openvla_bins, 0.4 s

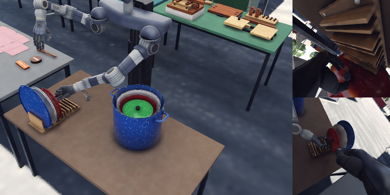R -666 -368 1864, -4 67 74, -3 74 -67, 19, tips 51 87 76, 21 120 117, 4 123 122, -13 124 115, -30 109 99. L -588 15 1844, -59 47 -65, 73 -3 -68, 38, tips 15 -20 125, 24 -74 125, 6 -74 125, -10 -40 66, -21 -39 60. Base. Camera 1345, 5 -77 -64

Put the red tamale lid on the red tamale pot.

128 128 128 128 128 128 51 128 128 128 128 128 128 128 128 128 128 128 128 128 128 128 120 134 122 130 129 126 102 128 128 128 128 128 128 128 128 128 128 128 128 128 128 128 128 128 128
